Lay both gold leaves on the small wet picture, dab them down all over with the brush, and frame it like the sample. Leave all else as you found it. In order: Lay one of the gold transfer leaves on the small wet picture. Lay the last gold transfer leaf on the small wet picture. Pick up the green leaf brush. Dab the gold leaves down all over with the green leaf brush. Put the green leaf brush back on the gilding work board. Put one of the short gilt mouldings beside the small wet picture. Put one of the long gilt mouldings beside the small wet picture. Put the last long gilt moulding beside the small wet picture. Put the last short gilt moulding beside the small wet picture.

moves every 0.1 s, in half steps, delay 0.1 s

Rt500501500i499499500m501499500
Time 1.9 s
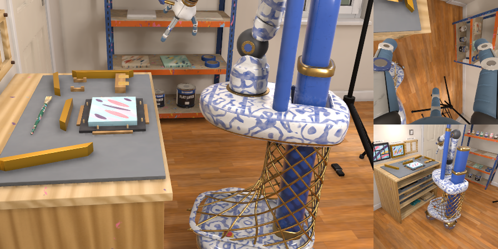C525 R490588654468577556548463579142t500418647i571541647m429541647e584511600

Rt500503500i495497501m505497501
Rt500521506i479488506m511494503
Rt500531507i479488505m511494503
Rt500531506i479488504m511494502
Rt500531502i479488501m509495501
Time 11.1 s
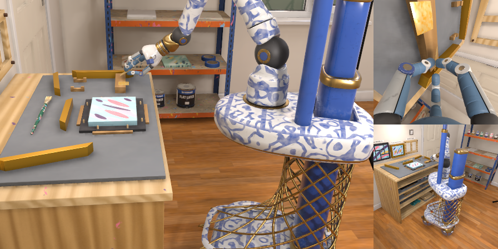C525 R445628641419559500449430550017t500490647i507504646m472516647e533522616

R502478399499494492500
R504482395499494492500
R503486393501494492500
R501490393501494492500
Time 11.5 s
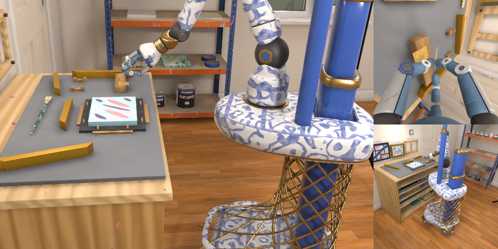C525 R446624619422563497444433548017t500490647i507504646m472516647e537516604

R501496393499494492500
R501500393499494492500
R504506395501494492500
R504508395501494492500
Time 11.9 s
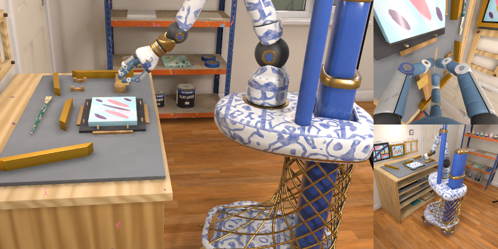C525 R446624596426567494438436545017t500490647i507504646m472516647e538514593

R501514409499494494500
R501520432500496496500
R500524460
R500526480
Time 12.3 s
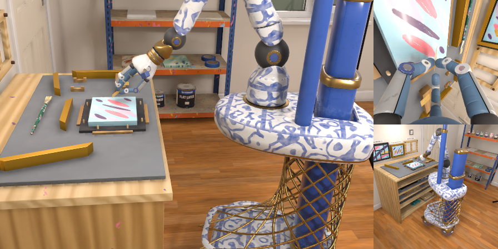C525 R447627578430571492433438542017t500490647i507504646m472516647e535515586

R499518494
hold
hold
R500500500i503502500
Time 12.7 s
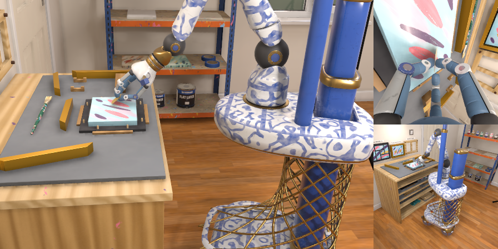C525 R447631577430570492433438542017t500490647i507504646m472516647e533516585

hold
hold
Ri503502500
Ri503502500
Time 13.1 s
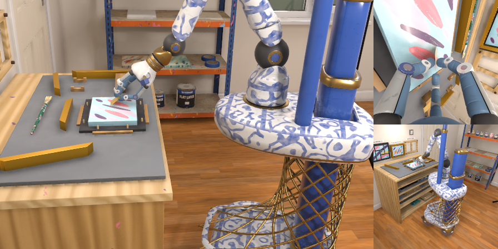C525 R447631576430571492433438542020t500490647i511506646m472516647e533516585

hold
Ri503502500
Ri503502500
hold
Ri503502500
Ri503502500
Ri504502500
R502500500i504502501
R512498501i504502501
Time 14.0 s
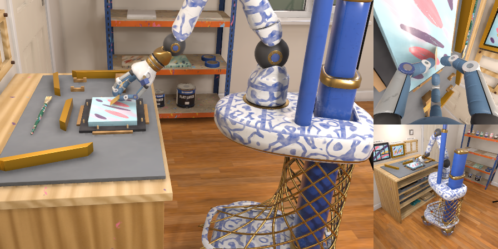C525 R447631576430571492433438542025t500490647i517510646m472516647e533516585

R522496504
R527486505
R527476507
R525468526
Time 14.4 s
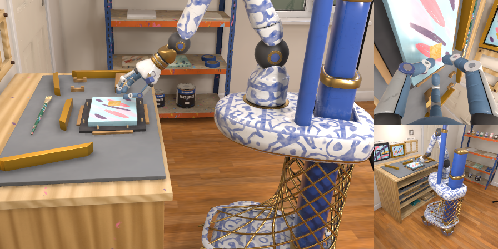C525 R453628578429570492434438542027t500490647i520511647m472516647e539514586

R517464549500502504500
R510476577499504506500
R506490598499506508500
R505500608499508510500
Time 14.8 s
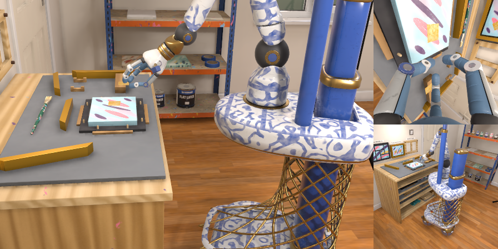C525 R455623593426567493437436544027t500490647i520511647m472516647e545512592

R505504606499508512500
R505510608499506510500e476514541
R505514606499506510500
R503524594501506510500
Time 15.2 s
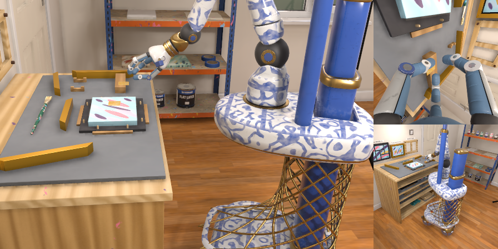C525 R455624616421561496445432548027t500490647i520511647m472516647e540514602

R504530576501506508500
R501534546
R500532520500502502500
R501520506
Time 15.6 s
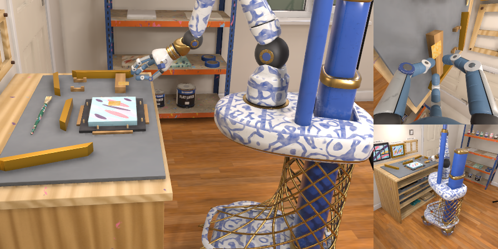C525 R455631627419558498449430549027t500490647i520511647m472516647e533520609

hold
hold
R500500500
R498502500
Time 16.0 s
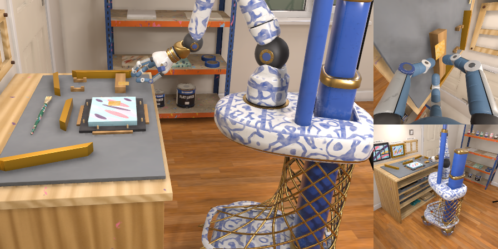C525 R456632628418558499449429549027t500490647i520511647m472516647e532521610

R492512499500502500500
R484524498
R474528497500502502500
R470524497500504502500
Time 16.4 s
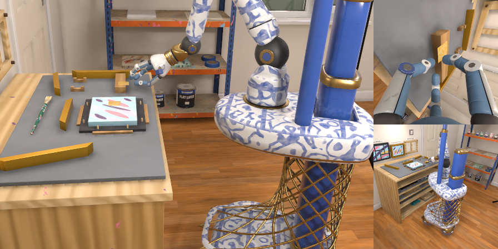C525 R452636627418557499450429550027t500490647i520511647m472516647e527524611

R470514497
R472502497
R484490498
R494486501
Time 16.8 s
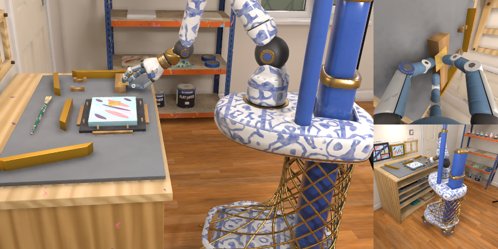C525 R446637627418557501451429551027t500490647i520511647m472516647e524526610

R500490500
R500494500
hold
hold
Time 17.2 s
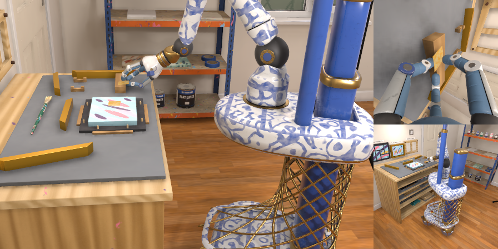C525 R446636627418557501451429551027t500490647i520511647m472516647e525525610

Ri497498501
hold
hold
Ri497498501
Ri497498501
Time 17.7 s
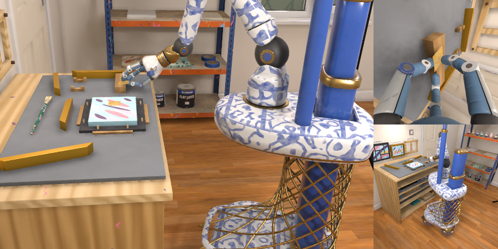C525 R446636627418557501451429551025t500490647i517510648m472516647e525525610

Ri497498500
Ri495498499
R500500500i495497499
Ri495497499
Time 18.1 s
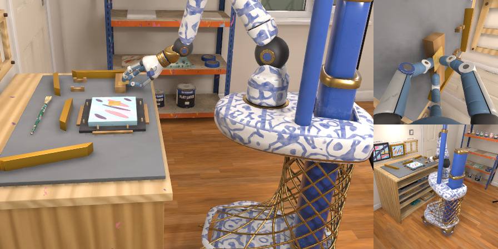C525 R446636627418557501451429551022t500490647i513507648m472516647e525525610

Ri495497498
Ri495497498
Ri495497498
hold
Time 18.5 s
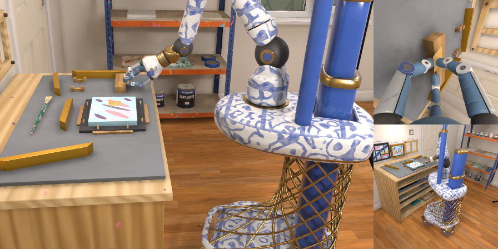C525 R446636627418557501451429551017t500490647i507504646m472516647e525525610

R502488500i498499499
R504472498
R506464479500498498500
R506462455500496496500
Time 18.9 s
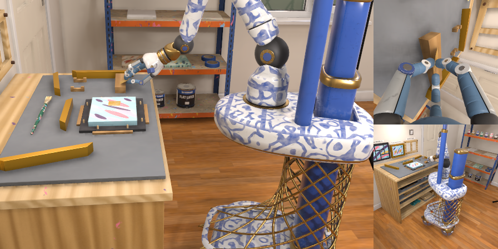C525 R447631625418558500450429550017t500490647i506504646m472516647e529521608

R505468427502496496500
R505474405501494494500
R503478393499494492500
R505482389499494492500
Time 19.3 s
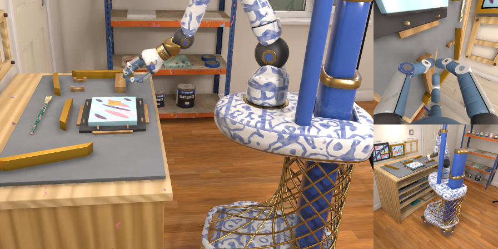C525 R448625606421561498445431548017t500490647i506504646m472516647e536515597

R505488391501494492500
R503490389501494492500
R503496389499494492500
R505502389499494494500
